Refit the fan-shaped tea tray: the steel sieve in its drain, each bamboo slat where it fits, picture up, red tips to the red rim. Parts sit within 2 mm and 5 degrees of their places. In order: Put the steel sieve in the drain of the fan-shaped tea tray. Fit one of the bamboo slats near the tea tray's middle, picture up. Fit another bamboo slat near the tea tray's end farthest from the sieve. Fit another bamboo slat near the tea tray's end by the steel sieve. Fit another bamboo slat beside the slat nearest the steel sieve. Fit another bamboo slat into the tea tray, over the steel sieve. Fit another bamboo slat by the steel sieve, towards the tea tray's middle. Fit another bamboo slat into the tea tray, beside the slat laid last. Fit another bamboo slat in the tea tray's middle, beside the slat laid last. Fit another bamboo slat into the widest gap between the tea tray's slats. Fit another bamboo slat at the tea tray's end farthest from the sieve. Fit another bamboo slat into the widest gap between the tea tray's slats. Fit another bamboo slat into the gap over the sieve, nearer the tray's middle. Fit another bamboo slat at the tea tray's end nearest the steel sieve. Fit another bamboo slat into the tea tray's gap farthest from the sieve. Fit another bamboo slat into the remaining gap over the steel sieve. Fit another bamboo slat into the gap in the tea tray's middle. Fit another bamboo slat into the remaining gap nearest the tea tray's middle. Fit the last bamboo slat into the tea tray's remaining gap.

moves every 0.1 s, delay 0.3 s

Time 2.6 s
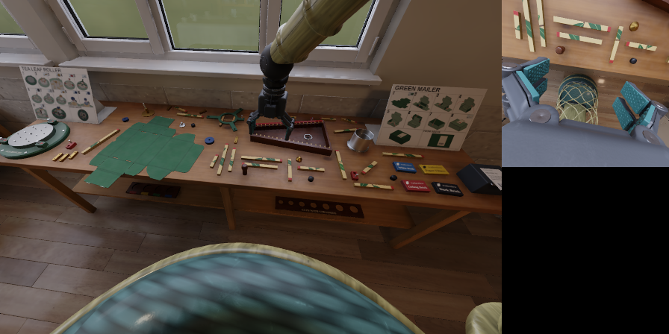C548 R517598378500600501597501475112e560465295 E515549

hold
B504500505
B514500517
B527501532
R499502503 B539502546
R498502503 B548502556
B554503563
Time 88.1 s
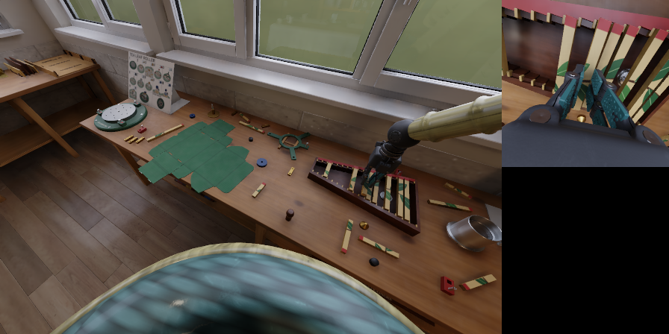C548 R619644363500600500588500452016e642497286 E515549

R499504499
R499503499
hold
hold
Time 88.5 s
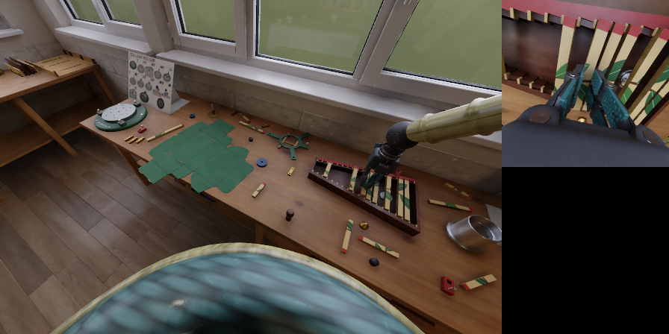C548 R620646363500600500587500452016e642497287 E515549

R499500500500500500510
R499500500500500500503
R500499500
R500493499500498500500
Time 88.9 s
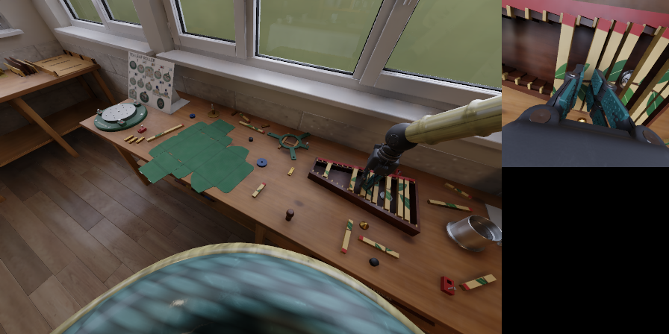C548 R619646363500600500587500452016e641498288 E515549

R499487496500494500500e506496487
R496486484500486500500e511495478
R495490470500478500500e514495472
R494495460500472500500e516496468
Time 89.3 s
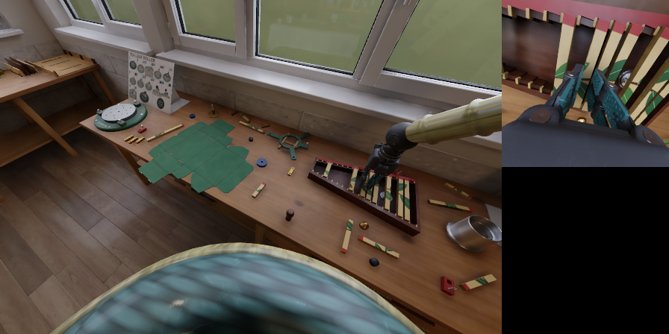C548 R619644362500600500589500454019e642496285 E515549

R493499455500468500500e518499465
R492500452499466501500
R492499452499466501500
R491499452499465500500e516502464
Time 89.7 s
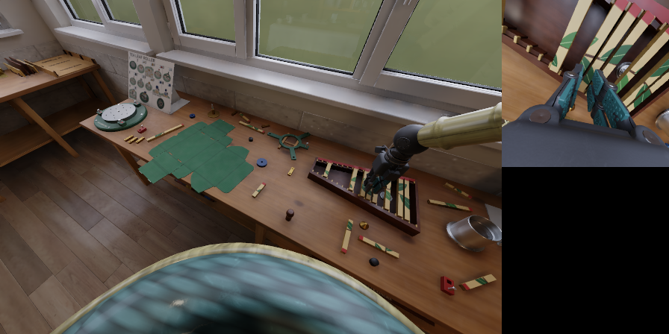C548 R617641348500600501599500488019e650495271 E515549

R492500452499466500500e516503464
R493501455499468500500e513504466
R493502459499470500500e511504470
R493505465499474500500e509504477
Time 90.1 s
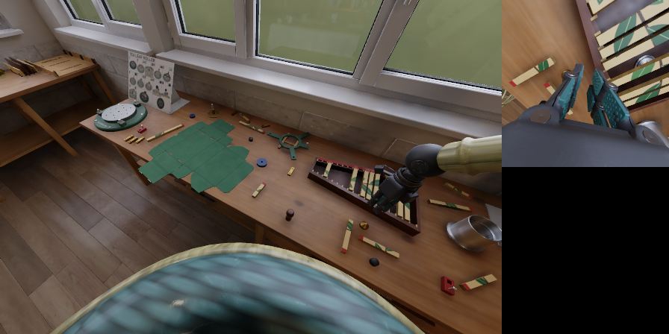C548 R614641327500600501591500540019e657495255 E515549

R495507471499478500500e507504485
R497511478499482500500
R497514484499486500500
R498515491499491500500
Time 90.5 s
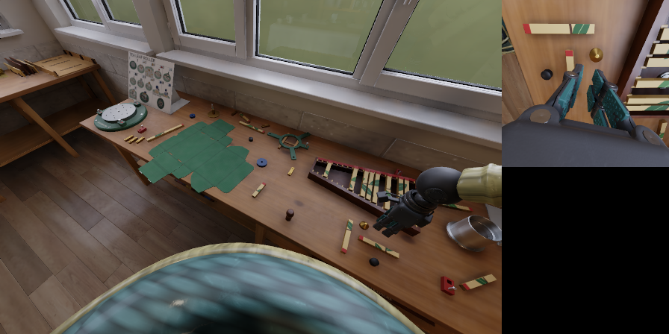C548 R612642312500600501569500572019e661497245 E515549

R499514497500495500500
R499512499e505509507
R500509500
R500505500
